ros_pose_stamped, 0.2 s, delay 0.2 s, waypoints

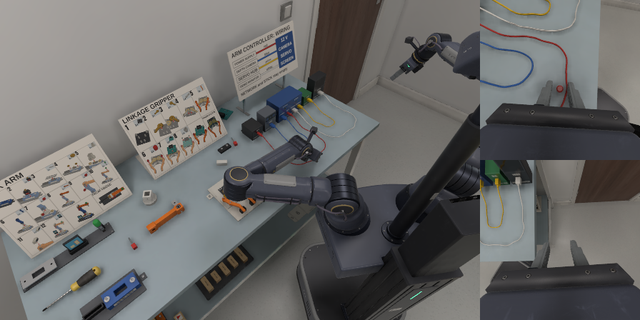R 664 -293 190, 38 28 -88, 59 -81 -1, 41. L 394 164 19, 41 -50 -76, -78 -63 0, 30. Base. Camera -417 547 1007, 65 -4 -76, -13 -99 -6
right_pose: {position: {x: 0.6639, y: -0.2931, z: 0.1897}, orientation: {x: -0.923, y: -0.300, z: -0.229, w: 0.079}}
right_gripper: {position: 0.0407}
left_pose: {position: {x: 0.3944, y: 0.1635, z: 0.0189}, orientation: {x: 0.848, y: -0.403, z: 0.311, w: 0.149}}
left_gripper: {position: 0.0297}
base: {forward: 0.0000, left: 0.0000, turn_left: 0.000}

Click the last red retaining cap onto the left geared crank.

right_pose: {position: {x: 0.6640, y: -0.2935, z: 0.1897}, orientation: {x: -0.924, y: -0.295, z: -0.230, w: 0.079}}
left_pose: {position: {x: 0.3944, y: 0.1635, z: 0.0169}, orientation: {x: 0.848, y: -0.403, z: 0.311, w: 0.147}}
left_gripper: {position: 0.0000}
base: {forward: -0.0003, left: -0.0004, turn_left: -0.001}
